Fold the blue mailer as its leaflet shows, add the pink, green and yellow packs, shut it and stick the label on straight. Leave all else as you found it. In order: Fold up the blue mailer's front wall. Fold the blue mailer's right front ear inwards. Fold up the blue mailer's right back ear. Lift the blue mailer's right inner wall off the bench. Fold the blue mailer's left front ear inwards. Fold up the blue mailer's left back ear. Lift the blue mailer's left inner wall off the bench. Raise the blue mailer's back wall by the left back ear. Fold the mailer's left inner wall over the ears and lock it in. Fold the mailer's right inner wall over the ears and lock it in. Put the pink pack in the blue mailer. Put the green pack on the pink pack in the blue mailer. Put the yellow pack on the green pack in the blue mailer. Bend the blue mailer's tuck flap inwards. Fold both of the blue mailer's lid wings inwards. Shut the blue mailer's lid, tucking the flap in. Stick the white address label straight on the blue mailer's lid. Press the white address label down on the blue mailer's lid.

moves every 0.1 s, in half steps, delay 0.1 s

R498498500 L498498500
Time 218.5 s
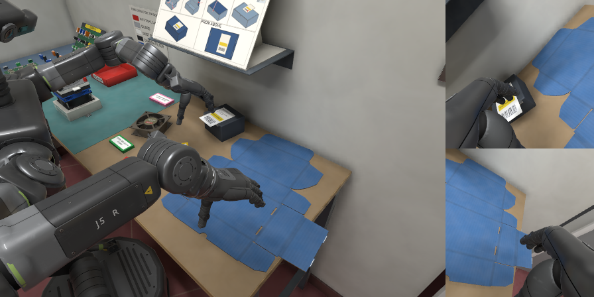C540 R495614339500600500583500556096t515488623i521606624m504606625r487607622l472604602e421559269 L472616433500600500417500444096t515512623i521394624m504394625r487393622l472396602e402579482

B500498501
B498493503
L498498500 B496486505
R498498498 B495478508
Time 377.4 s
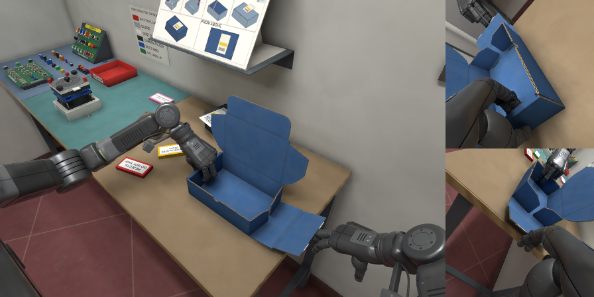C540 R556650329503599513428493569080t515502626i523596626m506597626r490540565l479539559e545593239 L477651400510599514423498564005t515466623i522446624m506446622r490457554l478459551e389624382

R456464541t500495498r500500501l500500501
R458450537502500504500t500500499m500496499
R458450537507500509500t500502499i500497499
R458458539514500515500t500503500m500497500
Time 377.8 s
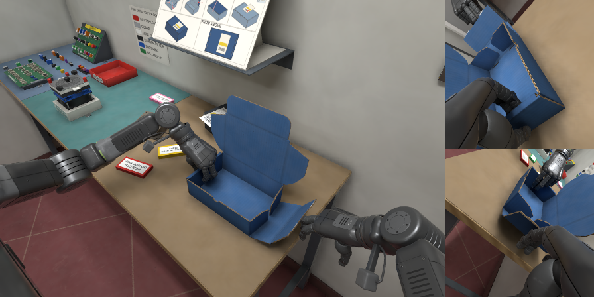C540 R548644336502599515428491569080t515498625i524594626m506592625r490541566l478539560e545591241 L477651400510599514423498564005t515466623i522446624m506446622r490457554l478459551e389624382

R458466539518498520500t500504500i500496500
R456472541523500524500t500508501i500497501m500496500l501500499
R456478541523500524500t501518500i500492501m500491499r500500497l501500497e497520506
R453486546525500525500t501527498i499487500m500487498e495526511
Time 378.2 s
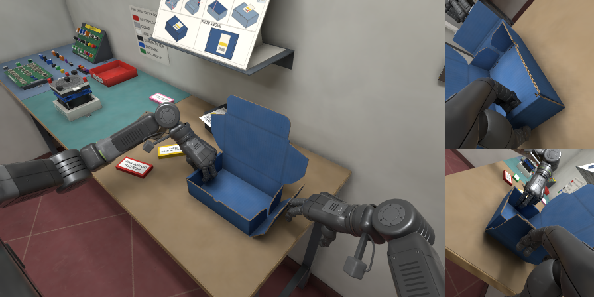C540 R539638344489595527430473566069t515504625i524590626m506588625r490540566l479539559e545593243 L477651400510599514423499564005t515466623i522446624m506445622r490457554l478459551e389624382

R449494548525500525500t500496499i500501499m501504500r500500501l500500501e492534515
R447504550525500527500m501510501r500500502l500500502e488546518
R447512548527500527500t499483500m501513501e484554520
R453518544523500524500t500498500i500499500m500503501
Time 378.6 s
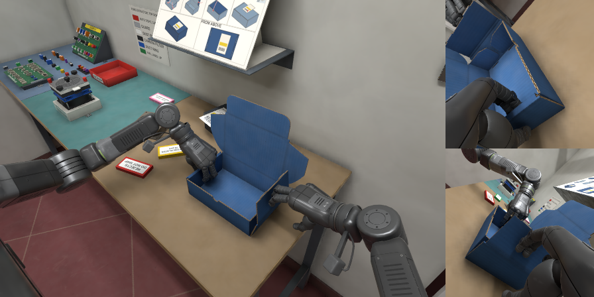C540 R530636352475588541436453561061t515511625i523586625m506586625r490540565l479539559e544600246 L477651400510599514423499564005t515466623i522446624m506445622r490457554l478459551e389624382

R464520538516500516500t500501500i500499500m500498500
R471518532t500504500i500497500m500495500
R471514532500500498500m500495500
R469510532493500491500t500505500i500499500m500495500
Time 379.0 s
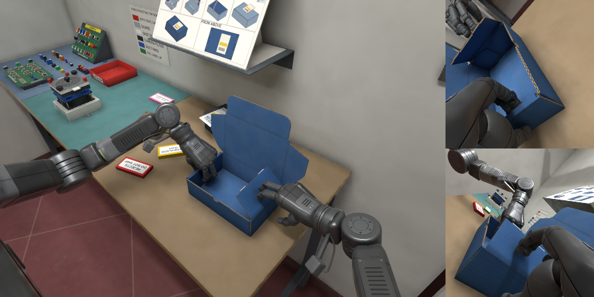C540 R522639360464578551443439554062t515508624i523582625m507588625r490540566l479539559e541608250 L477651400509599514423498564005t515466623i522446624m506445622r490457554l478459551e389625382

R467508530488500487500m500495500
R473508525484500484500t500505500i501496501m500495500
R484512516480500480500t499500500i500500501m500498500
R493514507479500478500t500511499i500494500m500495499r500500499l500500499
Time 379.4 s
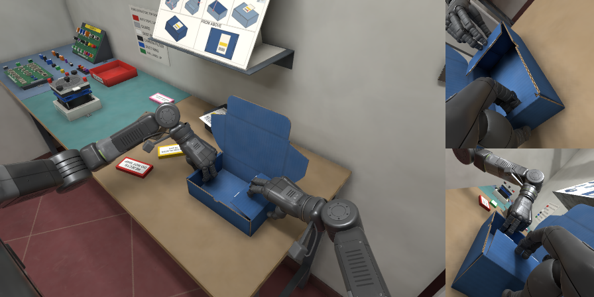C540 R517641364471585544438448559054t515513624i524581625m507582626r490540566l479539559e541606255 L477651400510599514423498564005t515466623i522446624m506445622r490457554l478459551e389625382

R496512504482500480500t502528495i499486498m499487497r500500497l500500498e510460519
R500510502484502484500l501500497
R502508500489502489500t501513498i499491499m500494499r500500497
R500506500493500493500i500493499m500496500r500500497l501501498
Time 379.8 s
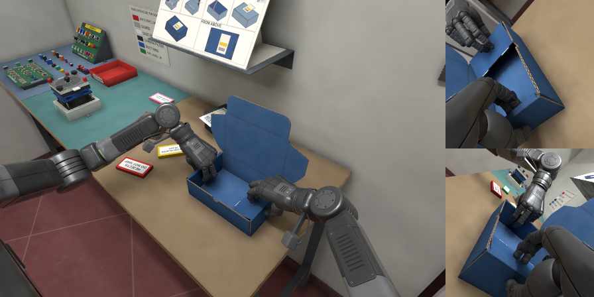C540 R517644364481592535433462564031t516526623i523573625m506572623r490540563l478539558e543599259 L477651400510599514423498564005t515466623i522446624m506445622r490457554l478459551e389624382

R500504500t499500500i500498500m500500501r500501498
R502504498t499498500r500501500
R504506496i500499500m500501501l500500501
R505508495r500500501
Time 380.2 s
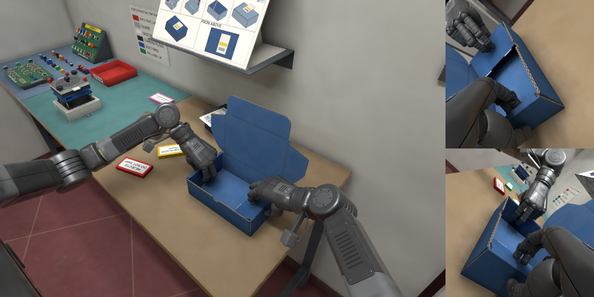C540 R518644364484593532432466565029t515527623i523571625m506571624r490541561l479540556e543598259 L477651400510599514423499564005t515466623i522446624m506445622r490457554l478459551e389624382

R505508495t501500500
R505508495
R507508493
R505510493
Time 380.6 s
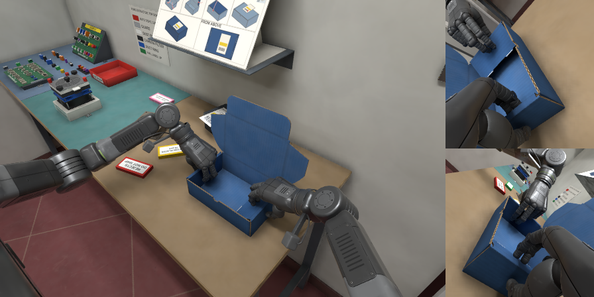C540 R518645363484593533432466565032t516526623i523573625m506573625r490541562l479540556e543598258 L477651400510599514423499564005t515466623i522446624m506445622r490457554l478459551e389624382

R505512495
hold
R502508498r500500501
hold
